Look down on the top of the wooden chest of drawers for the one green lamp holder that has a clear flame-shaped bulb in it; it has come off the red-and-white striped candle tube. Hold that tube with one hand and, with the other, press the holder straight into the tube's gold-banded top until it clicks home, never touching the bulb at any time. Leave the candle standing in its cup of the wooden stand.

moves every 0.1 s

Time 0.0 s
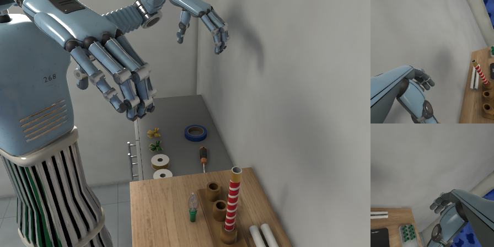C534 R473554355500600499582499443108t516523626i525655627m507655627r489656622l472656603e382550341 L510577472499600500417499556108t516477626i525345627m506345627r489344622l472344603e460574548

R499501498 L500501497
Ri499500500m500498500
R499502498i497500500m499478502r500488503l500497502
Ri494500500m498444491r499453501l502470515
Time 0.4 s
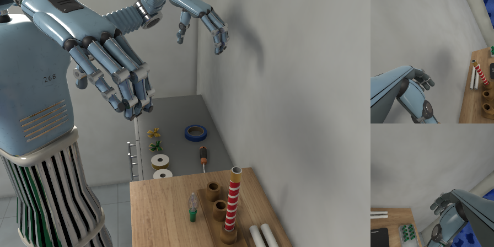C534 R473553355500600499582499443108t516523626i523655627m506642629r489649624l472653605e382550341 L510577472499600500417500556108t516477626i525345627m506345627r489344622l472344603e461575548

Ri493500500m500427472r500421478l507429508
R500502498i494500500m502440455r501424450l509413473
Ri497500500r501456452l505440449
Rr502486472l502476457
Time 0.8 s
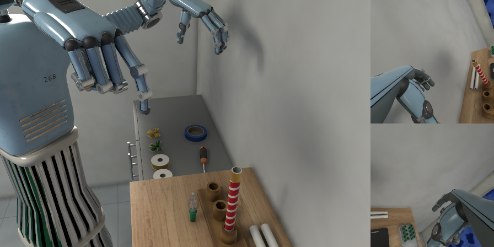C534 R473554355500600499582500443075t516522626i516655627m507571585r489565577l479562577e382550341 L510577472499600500417500556108t516477626i525345627m506345627r489344622l472344603e461575548

Rm500497494r501498495l501496481
Rr501499497l502499496 L499499496
Rl502500497
Rl501500497
Rl501500497 Lr499514504l500504503
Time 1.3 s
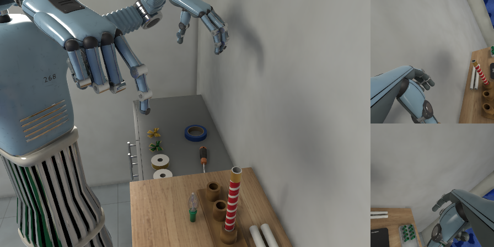C534 R473554355500600499582500443073t516523626i516655627m507569582r491563572l479560566e382550341 L510577472499600500417500556108t516477626i525345627m506345627r489344623l472344603e461575548

Rr500500499l501500497 Lr499553499l502530515
Li501500500r501582474l507575506
Lr502573450l508587471
Lr502539458l506560445
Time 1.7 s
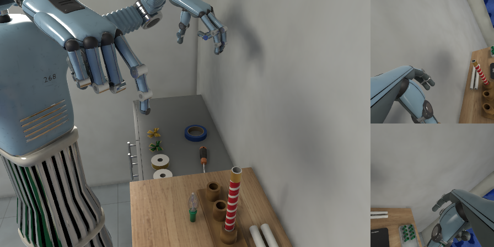C534 R473554355500600499582500443073t516523626i516655627m507569582r491563571l480560564e382550341 L510577472499600500417500556108t516477626i526345627m506345627r489432589l479431597e461575548

Lr501511478l501520457
Ll500500481
Lr501501497l501500495
Rt500502500i500497500 L500500496t500499500i500502500m500502500r501501494l501501496
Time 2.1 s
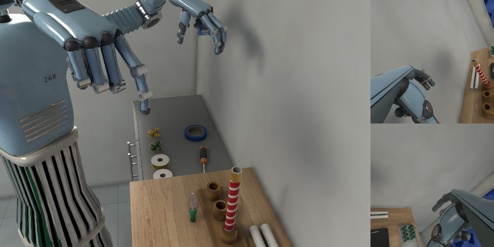C534 R473554355500600499582500443073t516523626i516655627m507569582r491563571l480560564e382550341 L510577472499600500417500556108t516477626i526345627m506345627r490437577l479439565e461575548

R500507499502500499500t500508502i500488500 L502502494498500501500t500491501i500512500m500512500
R502515500504499498500t500510502i500488500 L505506491496500503500t500489500i500512500r500500496
R504524502506499496500t500511500i500488500 L508510486493499504500t500490500i500512500m500512500
R506532504509499495500t500511499i500488500 L512514482490499506500t500487500i500512500m500512500
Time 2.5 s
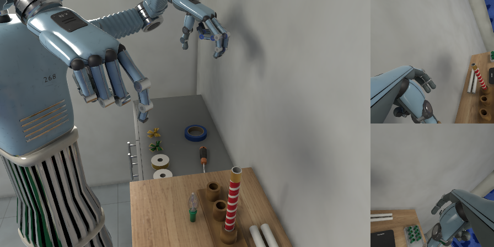C534 R475561357505600506583500444054t516535628i516641627m507569582r491563571l480560564e380554339 L513580468494599491417500555090t516466627i526359627m506359627r491437572l479439562e461578547

R508539505511498494500t500510499i500488500 L515517480487499507500i500512500m500512500
R509544506512498493500i500488500 L516520479485498508500i500512500m500512500
R508546507513498493500i500488500 L516521478485498508500i500511500m500512500
R507546507513498493500t500505499i500488500 L515522478485499508500t500496498i500505500m500505500
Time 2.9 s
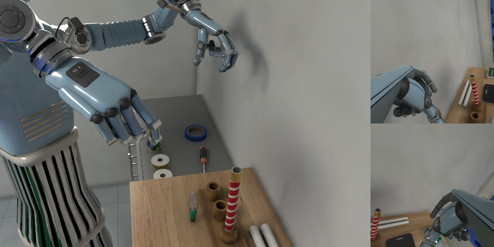C534 R479580361514596524585501447038t516542628i516625627m507569582r491563571l480560564e376567335 L520589459482594469415501553066t516457628i526374627m506374627r491437572l479439562e464589544

R508546507513498493500t500509500i500495500 L515522478485498508500t500492500i500505500m500505500
R508546507513498493500t500512500i500496500 L515523478485498508500t500498500i500501500m500501500
R508546508513498493500t500512500 L515523478485498508500t500494501i500506500m500506500r500500497l501500498
R508547508513498493500t500504500i500499500 L514524479485498508500t500495500i500501500m500501500r500500499l501500500
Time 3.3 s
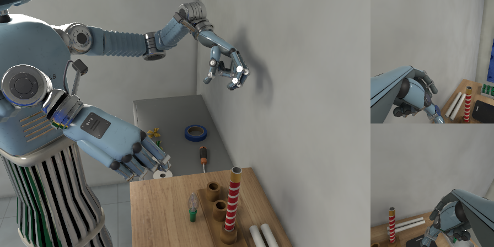C534 R483599367522587543586503450024t517554628i516619627m507569582r491563571l480560564e371582333 L526598450472581448414503551056t516451628i526378627m506378627r491437571l480439561e466604538

R508547508512498492500i500496500m500499498r500500498l500500497 L513524479485498508500
R508546508512498492500t499505499i500499500m500499500r499500500l500500499 L513525478485498508500t500497499
R508546508513498493500t499505500r500500501e508545511 L513525478485498508500t500499500i500501500m500501500
R509547508513499493500l501500501 L512525478485498509500t500491500i499506500m500506499r499500497l500500498
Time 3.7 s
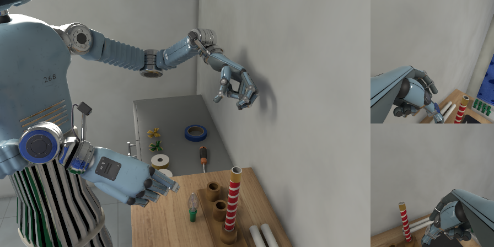C534 R487619372530575560588502453020t517557628i516618627m507569582r491563571l479560563e367600335 L532608440464562430412503548052t516447628i526378627m506378627r491437571l480439562e465619530

R509547509512499493500t500502500 L511526477485498509500t500498500i500499500m501500500r499500500l500500501
R508547509512498493500 L511526477485498508500i500498500
R508548510513498493500t499502499 L510526478485498508500m500496501
R509548510512498493500 L509526478485498509500
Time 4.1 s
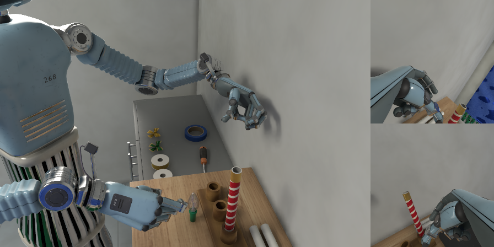C534 R492638378535558574590502456019t517558627i516618627m507569582r491563572l479560563e365617341 L537618430459538417411503546050t516444628i525378627m507378627r490437572l479439563e462631519

R509547511512498493500t499502500 L508527477485497509500
R510547511512498493500 L507528477486497508500
R510548512511499494500 L505528477486498508500
R511547512510499494500 L505528477485498509500
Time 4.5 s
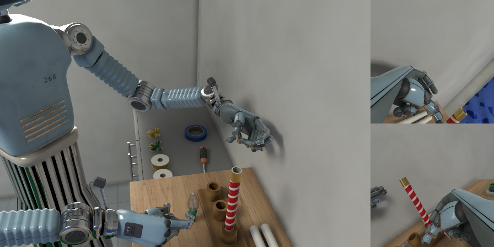C534 R496658385539540583591501458018t517559628i516618627m507569582r491563572l479560563e369625347 L541629420458512410410501543050t516444628i525378627m507377628r490437572l479439563e457641505

R510543513507499496500 L504529477488498507500
R510538512 L502530476493499505500
R508535511 L499527477497499503500
R507529509 L497524480
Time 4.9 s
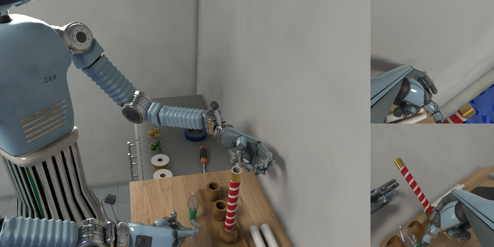C534 R500673391539535585591500459018t517559628i516618627m507569582r491563572l479560563e379627351 L542641411459500409409500541050t516444628i525378627m507377628r490437572l479439563e454645492

R505522507 L496519484500500500500
R504516504500500500500 L496515489
R503510501 L497508493
R501505499 L498503497
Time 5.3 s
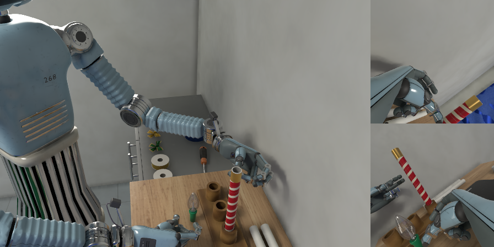C534 R501679394539535585591500459018t517559628i516618627m507569582r491563572l479560563e383630355 L541646407459499409409500541050t516444628i525378627m507377628r490437572l479439563e454646487

hold
hold
hold
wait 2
R501503496 L498501498
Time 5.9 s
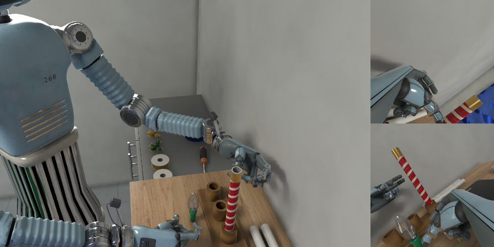C534 R501679394539535585591500459018t517559628i516618627m507569582r491563572l479560563e383630355 L541646407459500409409500541050t516444628i525378627m507377628r490437572l479439563e453646487

R501504495
hold
R500502498
hold
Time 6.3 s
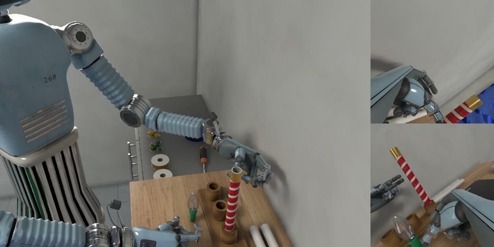C534 R501679393539535585591500459018t517559628i516618627m507569582r491563572l479560563e384629355 L541646406459500409409500541050t516444628i525378627m507377628r490437572l479439563e453646487

hold
R502502503
R504503509
R507505515
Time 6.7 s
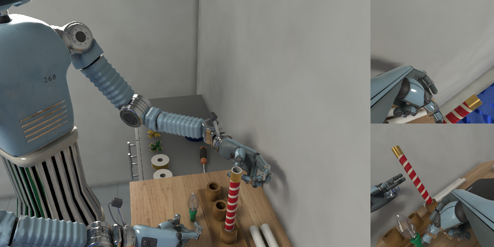C534 R502679395539535585591500459018t517559628i516618627m507569582r491563572l479560563e384631357 L541646406459500409409500541050t516444628i525378627m507377628r490437572l479439563e453646487

R508507517
R509507518499500500500
R508508516
R506507512
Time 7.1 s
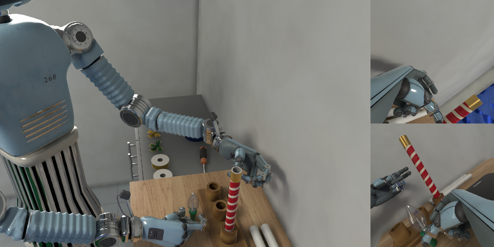C534 R506682404538536585591500459018t517559628i516618627m507569582r491563572l479560563e386636363 L541646407459500409409500541050t516444628i525378627m507377628r490437572l479439563e453646487

R504505508
R503504504
hold
hold
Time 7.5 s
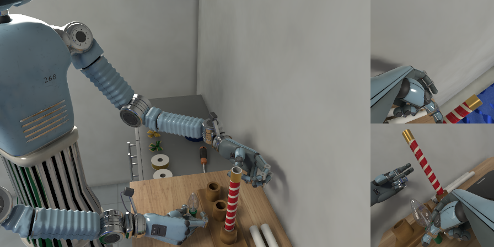C534 R507683407539536585591500459018t517559628i516618627m507569582r491563572l479560563e387637366 L541646407459500409409500541050t516444628i525378627m507377628r490437572l479439563e453646487

R500501497
R499501496t499504499i500495500
hold
R500501498t499504499i500495500
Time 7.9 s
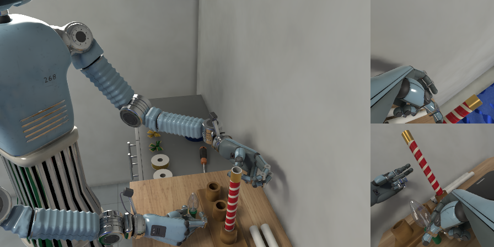C534 R507683406539536585591500459014t517562627i516614627m507569582r491563572l479560563e387637366 L541646406459500409409500541050t516444628i525378627m507377628r490437572l479439563e453646487

Rt500505499i500495500
Rt500505499i500495500
Rt499505499i500495500
Rt499505502i500495500
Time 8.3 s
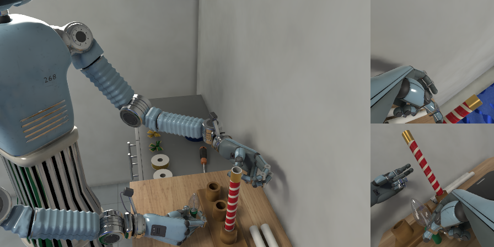C534 R507683406539536585591500459006t517567626i516609627m507569582r491563572l479560563e387637366 L541646406459500409409500541050t516444628i525378627m507377628r490437572l479439563e453646487

Rt499505500i500495500
Rt499503501i500499500
Rt499500498i501497499m500500498r500500498l501500498
Rt499503498i501494499m501499496r500499496l501500496
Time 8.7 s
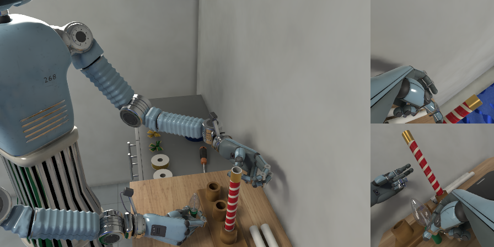C534 R507683406539536585591500459004t517568627i517608627m506569582r491563571l480560562e387637366 L541646406459500409409500541050t516444628i525378627m507377628r490437572l479439563e453646487

Ri501493499
Rt499506498i500493499m501499496r499500496l501500496
Rt499507499m500499496r499500496l501500496
Ri501493499m500499496r499500496
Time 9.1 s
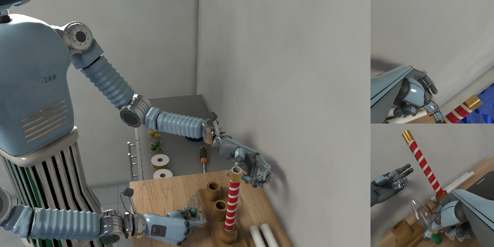C534 R507683406539536585591500459003t517569626i516607627m507569579r491562565l479561557e387637366 L541646406459500409409500541050t516444628i525378627m507377628r490437572l479439563e453646487

Rm500499496r500500496l501500497
Rr500500496l500500497
R500501498
R499494495r499501497l500500497
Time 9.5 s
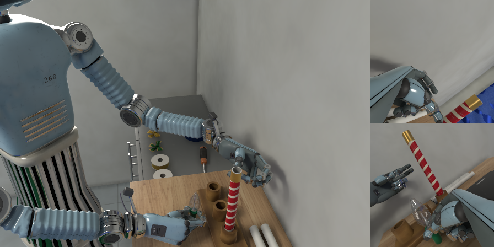C534 R507682406538536585591500459002t517570626i516607628m507569579r491562561l479561554e387637366 L541646407459500409409500541050t516444628i525378627m507377628r490437572l479439563e453646487

R498485493
R498476490500500500500
R499468488499500500500r500502498l500501498 L497500498
R500461487498499500500 L494500493
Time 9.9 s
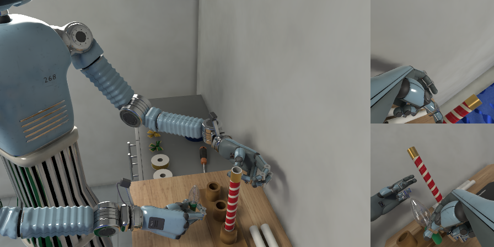C534 R506670403538538584591500459002t517570626i516607628m507569579r491563559l478562552e381638363 L540646406459500409409500541050t516444628i525378627m507377628r490437572l479439563e453646487

R501457486497500500500 L490499488
R503456486496500500500 L488498482
R504456487496500501500 L487499478
R506455487497499501500 L488501477
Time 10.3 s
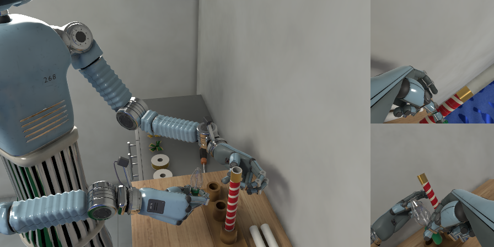C534 R507650398538543582591499459002t517570626i516607628m507569579r491564558l478562551e379639362 L535645398459500409409500541050t516444628i525378627m507377628r490437572l479439563e451648484

R508456488497499500500 L490501479501499500500
R510456489496500500500 L492500483
R511456490496500500500 L494501489t500495500i500505500m500505500
R513457491497499500500 L497501494
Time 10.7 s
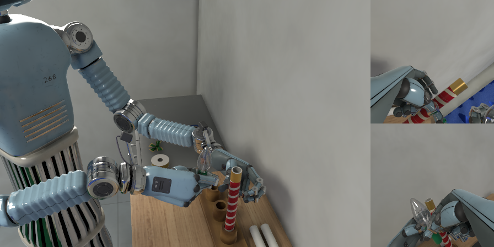C534 R512629393537548579591497460002t517570626i516607628m507569579r491564558l478562551e385631357 L533646392459500409409500541046t516442628i525380627m507380628r490437572l479439563e449648481

R515458491497499501500 Li500505500m500505500
R518459491496500501500 Lt500497499i500505500m500505500
R521460491496500501500 Lt500497499i500505500m500505500
R525466493497500500500 Lt500497499i500505500m500505500
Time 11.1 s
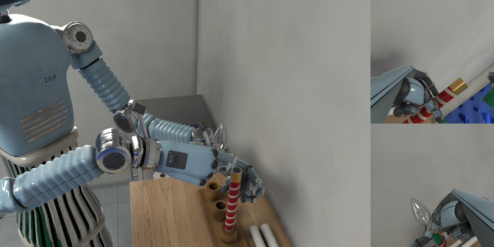C534 R521611390535553577592496461002t517570626i516607628m507569579r491564558l478562551e396617353 L533646392459500409409500541035t517438627i525386627m506386628r490437572l479439563e449648481

R528476495498500500500 Lt500495499i500505500m500505499
R526492498 Lt500495500i500505500m500505500
R522505499 Lt499495501i500505500m500505500
R513513500 Lt500495500i500505500m500505500
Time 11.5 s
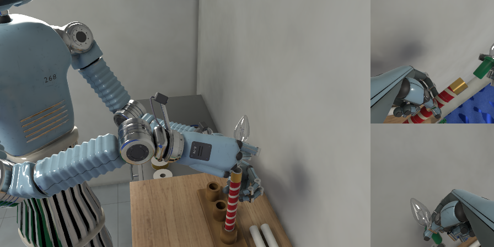C534 R532608390535554576592496461002t517570626i516607628m507569579r491564558l478562551e406609357 L533646392460500409409500540024t516432627i526392628m506392628r490437572l479439563e449648481

R505514499 Lt500495500i500501500m500505500
R501510498 Lt500498500m500500499l501500500
Lt500496499i500501499m500501499r500500497l501500498
Lt500494499i499504499m500503499r500500496l501500496
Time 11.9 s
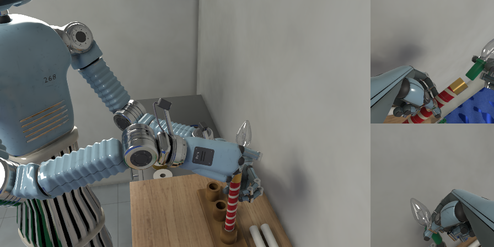C534 R533611390535554576592495461002t517570626i516607628m507569579r491564558l478562551e407610358 L533646392459500409409500541022t516431627i526392627m507392627r490437571l479439561e449648481

hold
Lr500500496l501500496
Lr500500496l501500497
R498501498 Lr500500496l501500497
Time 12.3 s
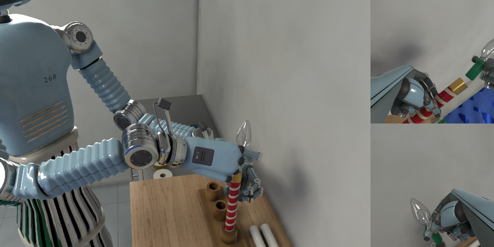C534 R533611390536554576592495461002t517570626i516607628m507569579r491564558l478562551e407610358 L533646392459500409409500541021t516430627i525392627m507392627r491438566l479439557e449648481

Lr500500496l501500497
R499500498
Lr500500496l500500497
hold
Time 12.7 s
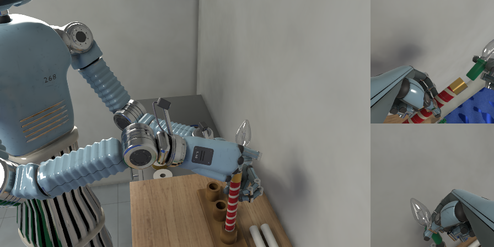C534 R532611391536554576592495460002t517570626i516607628m507569579r491564558l478562551e406610358 L533646392459500409409500541021t516430627i525392627m507392627r491439562l479439553e449648481

Lr499499497l500499497
R499503498
R498505498501500499500
R498506498501500498500 Lr499498498
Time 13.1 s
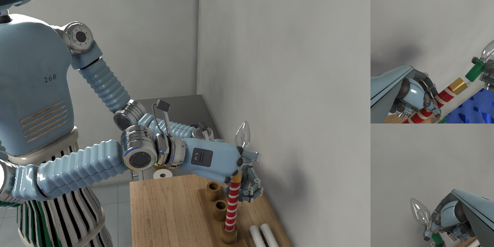C534 R532612391536553576592495460002t517570626i516607628m507569579r491564558l478562551e406611358 L533646392459500409409500541021t516430628i525392627m507392627r490438560l478438551e449648481

R499505497500500498500
R499506498
R499506498501500499500
R500505499
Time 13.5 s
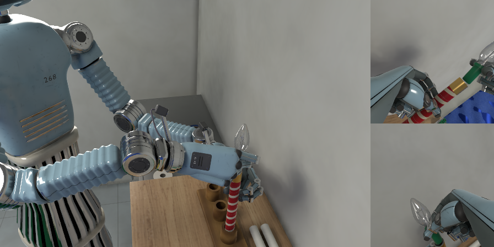C534 R532614390537552577592493460002t517570626i516607628m507569579r491564558l478562551e405613358 L533646392459500409409500541021t516430628i525392627m507392627r490437558l478438551e449648481

hold
R500502500
R500502500
R500503499
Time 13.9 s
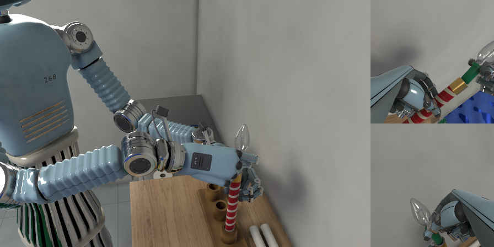C534 R532614391537552577592493460002t517570626i516607628m507569579r491564558l478562551e405613358 L533646392459500409409500541021t516430628i525392627m507392627r490437558l478438551e449648481

R500504497502500499500
R498504496505500497500
R497505494508500496500
R497506493510500495500e504511513
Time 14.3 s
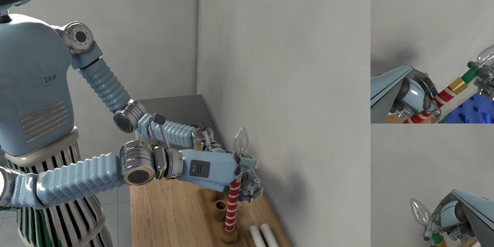C534 R532615390539544581591493460002t517570626i516607628m507569579r491564558l478562551e404616359 L533646392459500409409500541021t516430628i525392627m507392627r490437558l478438551e449648481

R497507492511500495500e504512513
R497506493509500496500e505508511
R499504495
hold
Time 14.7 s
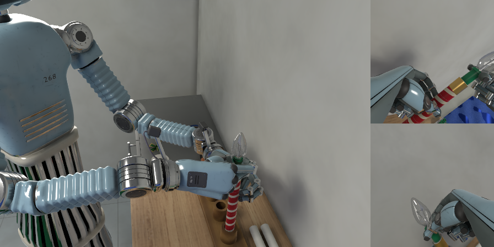C534 R531616389541534585591492459002t517570626i516607628m507569579r491564558l478562551e402620360 L533646392459500409409500541021t516430628i525392627m507392627r490437558l478438551e449648481

hold
hold
R500505498
R499509497
R499509497
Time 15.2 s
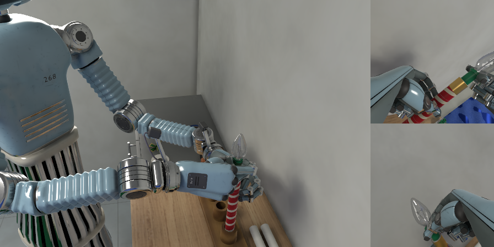C534 R531618389541534585591492459002t517570626i516607628m507569579r491564558l478562551e402621361 L533646392459500409409500541021t516430628i525392627m507392627r490437558l478438551e449648481

R500507497
hold
R500503498
hold
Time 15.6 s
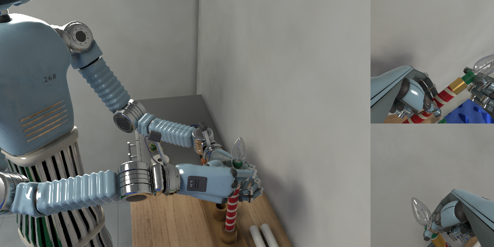C534 R531619389541534585591492459002t517570626i516607628m507569579r491564558l478562551e401621361 L533646392459500409409500541021t516430628i525392627m507392627r490437558l478438551e449648481

hold
Ri501491498r499501500
Rt500510498i502486496
R500504498i502485496 Lt501494499i500503500r500498499l500500499
R500506499t500511498
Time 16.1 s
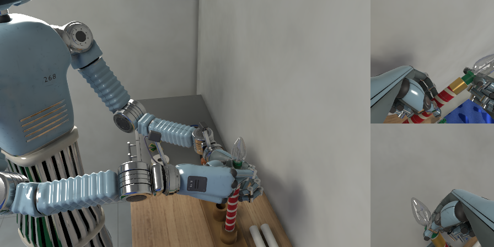C534 R531620389541534585591492459001t517570626i516607627m507569579r490564558l478562551e401621361 L533646392459500409409500541021t516430628i525392627m507392627r490436558l478438551e449648481

R499505498
R499504497
R499504496
R500504495m501499496r500500499l501501500
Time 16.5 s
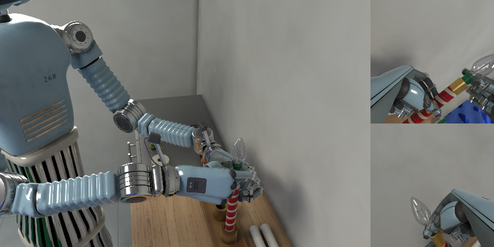C534 R531621389541534585591492459000t519572627i516608627m506566580r490565558l478562551e401622361 L533646392459500409409500541021t516430628i526392628m507392627r490435557l478438551e449648481

R501504496
R502504497
R502504498t498508497m501499496
R500505499
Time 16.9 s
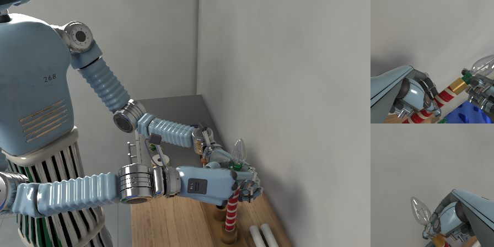C534 R531621389541534585591492459000t519571628i516607627m506565578r490564557l478563551e402622362 L533646392459500409409500541021t516430628i526392628m507392628r490435557l478438551e449648481

R499505498
R499506497t498510497m501499496
hold
R500505497
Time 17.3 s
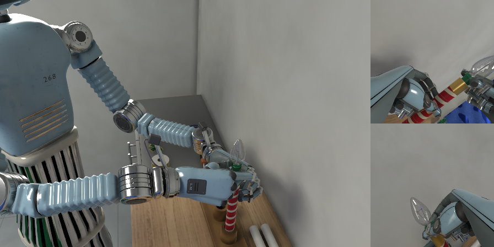C534 R531621389541534585591492459000t518571628i516606627m506564577r490564557l478563551e401622362 L533646392459500409409500541021t516430628i526392628m507392628r490435557l478438551e449648481

hold
hold
R500505497t497513496i503483496m501499496
R500506497t497514496i503482496
R500507497t498516495i504479495
